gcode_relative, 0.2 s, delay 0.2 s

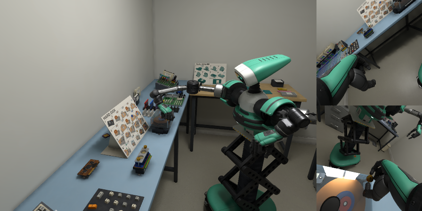R 533 -278 107, 0 0 -100, -63 78 0, 15, tips 17 26 106, 17 69 108, 6 43 74, -10 40 66, -22 39 60. L 330 403 224, -1 0 -100, -87 50 1, 21, tips 15 -22 125, 15 -72 126, 7 -43 74, -10 -40 66, -21 -39 60. Base. Camera 955 1002 762, -25 -90 -37, -96 27 -2

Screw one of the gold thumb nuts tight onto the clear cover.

T1 G91 G1 X0.0 Y0.0 Z0.0 A0.0 B0.0 C0.0 S11.1
T1 M100 (thumb) 1.0 5.0 -0.1
T1 M100 (index) 1.0 -5.1 0.0
T2 G91 G1 X0.0 Y0.0 Z0.0 A0.0 B0.0 C0.0 S20.6
